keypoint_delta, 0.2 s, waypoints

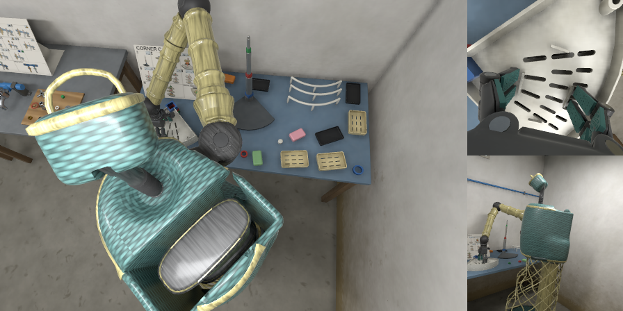R -454 1237 632, 0 100 0, -14 0 -99, 96. Base. Camera 1297, -6 94 35, 100 6 0

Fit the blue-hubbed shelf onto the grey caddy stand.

R500500500497500479503500521 B500500500
